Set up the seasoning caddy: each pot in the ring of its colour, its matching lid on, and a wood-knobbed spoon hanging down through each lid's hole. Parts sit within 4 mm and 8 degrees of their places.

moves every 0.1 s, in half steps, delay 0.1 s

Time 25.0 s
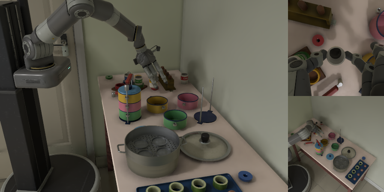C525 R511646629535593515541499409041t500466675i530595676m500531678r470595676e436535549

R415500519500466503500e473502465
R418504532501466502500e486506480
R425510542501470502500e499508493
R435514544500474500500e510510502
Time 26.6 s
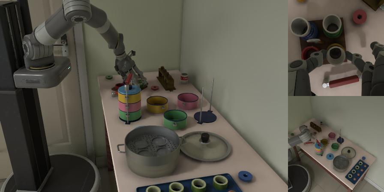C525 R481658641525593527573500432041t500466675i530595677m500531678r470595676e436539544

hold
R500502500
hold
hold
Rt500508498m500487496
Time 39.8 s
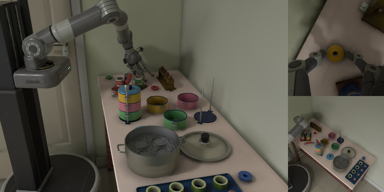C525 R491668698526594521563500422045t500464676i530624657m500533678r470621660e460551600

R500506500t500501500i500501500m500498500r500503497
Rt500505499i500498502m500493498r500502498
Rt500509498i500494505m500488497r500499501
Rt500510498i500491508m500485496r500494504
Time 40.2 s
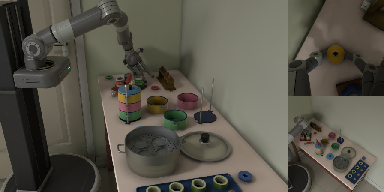C525 R491669698526594521563500422044t500464676i530623659m500532678r470620661e460551600

R500498500i500491507r500492506
R500486500i500494505r500492506
R502470496i500495504r500492505
R508446478i500496503r500492505
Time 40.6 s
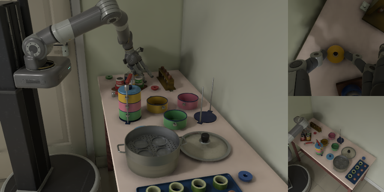C525 R491665698526594521563500422042t500465676i530612668m500531677r470611668e459549599

R513428460e480460449
R513420444i500498501r500493504e475456432
R508424431
R498432423t500510498r500494503
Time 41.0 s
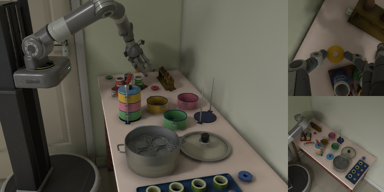C525 R493651688527594521563500422042t500465676i530608670m500531677r470603672e455542590

R488440417i500497502r500495502
R478452411i500495503e449458417
R471460407r500496502e445464416
R469470404e438468416
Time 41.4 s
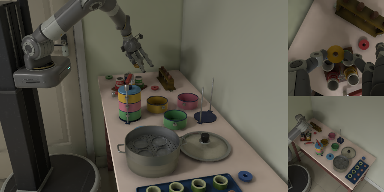C525 R489638667527594522563500422042t500465676i530604673m500531677r470597675e441529568

R467480405e438476419
R468494409i500498501r500498500e441486424
R473510415e452496433
R484538438
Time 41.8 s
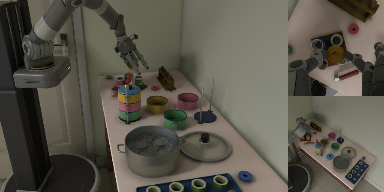C525 R482636646527594521563500422042t500465676i530602673m500531677r470594676e429525551

R493558464
R500554482i500498501
R498536488
R498516494
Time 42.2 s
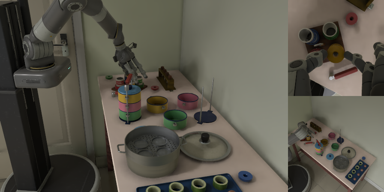C525 R481646641526594521563500422042t500465676i530601674m500531677r470594676e430528549

R499504498
hold
hold
R500508500
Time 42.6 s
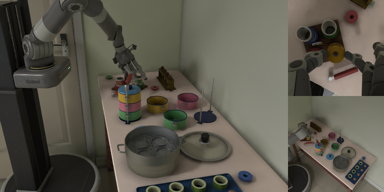C525 R481647640526594521563500422042t500465676i530600674m500531677r470594676e431529549

R499516498
R499520498
R500518500
R500514500e510512497
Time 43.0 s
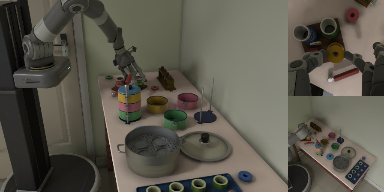C525 R481651640526594521563500422042t500465676i530600674m500531677r470594676e432530550

R500508500
hold
R500502500
R500502500
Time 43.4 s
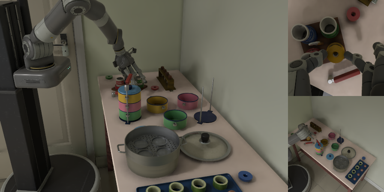C525 R481652640526594521563500422042t500465676i530600674m500531677r470594676e434532549

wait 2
R500500500t500505499m500493499
Rt500499500m500499500
R500500500t500498500m500501500
Rt500497500m500502500
R500498500t500496500m500504500
R500496500t500492500i500507496m500508500r500509496
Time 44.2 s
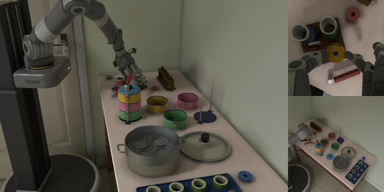C525 R481652640526594521563500422047t500463676i530600674m500533678r470594676e434532549

R500484500t500488500i500514491m500513500r500519490
R498472501500498500500i500515490r500518490
R491458511502492499500i500514490r500516490
R481448524502482499500i500512490r500513491
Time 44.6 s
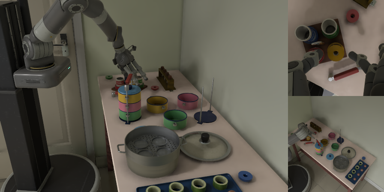C525 R480646641526594522565500424070t500452676i530615665m500546678r470613666e430529548

R474452540502474499500i500509493r500511492
R471462556502468499500i500506495r500507494e512514498
R472472573502466499500e532522510
R475480586502466499500e544524528
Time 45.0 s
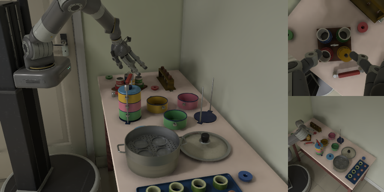C525 R474637653522593529580500440072t500451676i530624658m500546678r470622659e432530549

R472490591503466500500i500502498r500504496
R465500592503466500500
R460514586503468500500r500505496
R452524582503470500500
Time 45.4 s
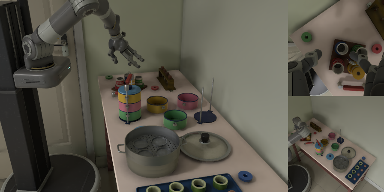C525 R466637674514593534593500463072t500451676i530623659m500546678r470622659e443536559

R445534575503472500500
R443540569502474499500r500501499e545534557
R441550557502476499500
R443560547503478500500
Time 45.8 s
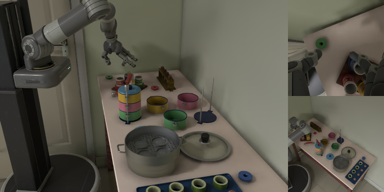C525 R455645688507593537598500481072t500451676i530623659m500546678r470625657e451541570

R449566535503482500500
R455566527503486500500e530544542
R469550519503492500500e521536532
R485532510e513522518
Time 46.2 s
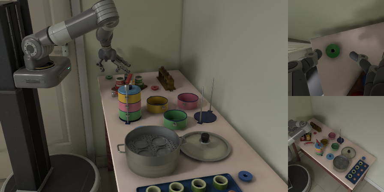C525 R444659696502592539600500494072t500451676i530623659m500546678r470625657e459550581

R493514504
R498504501500500500500
hold
hold
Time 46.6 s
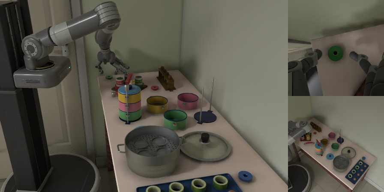C525 R443662697502592539600500494072t500451676i530623659m500546678r470625657e460553584

R500506500t500504500i500502498m500496500
R500516500t500512500m500488500
R499524498
R499528498t500512500m500488500
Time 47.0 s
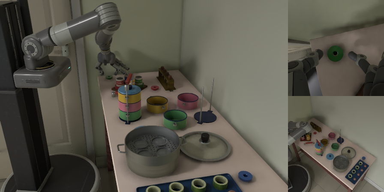C525 R443665696502592539600500494056t500459676i530622660m500538678r470625657e461555585

R500522500t500501500m500498500
R500514500t500504499i500501499m500493499r500497502
Rt500505500i500503497m500496500r500499500
Rt500505500
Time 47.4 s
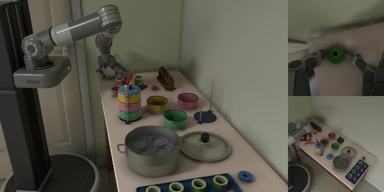C525 R443669696502592539600500494046t500463676i530621660m500532678r470623658e462557586

Rt500502500r500501499
Rt500504499i500501499m500491498r500498502
Rt500508498i500496503m500485496r500495504
Ri500493506r500492506
R500498500t500511498i500492506m500484496r500492506
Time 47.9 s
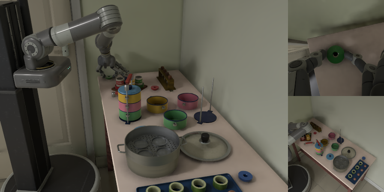C525 R443669696502592539600500494044t500464676i530617664m500531678r470621660e462557586

R502486499i500495504m500485496r500492506e498498494
R507472499i500496503r500492505
R526456497500506500500i500496503r500492505
R549442496500514500500t500510497i500497502r500492505
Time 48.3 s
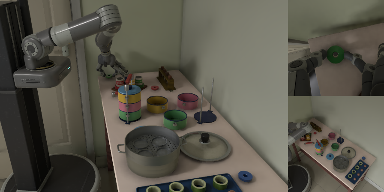C525 R444665696502592539600500494043t500465676i530610669m500531678r470611667e460553584

R566438489500520500500e479464468
R577442483500524500500r500494504e479470465
R576450473500530500500r500494503e476466468
R568458466500534500500r500494504
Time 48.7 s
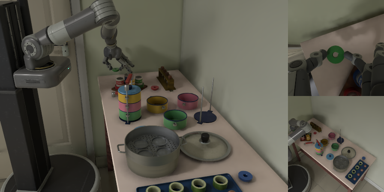C525 R460651693509592538597500477043t500465676i530606672m500531678r470603671e455545576

R560470460500534500500r500494503
R555478457500534500500r500495503
R554486455499534498500
R552492454499534498500e478474487
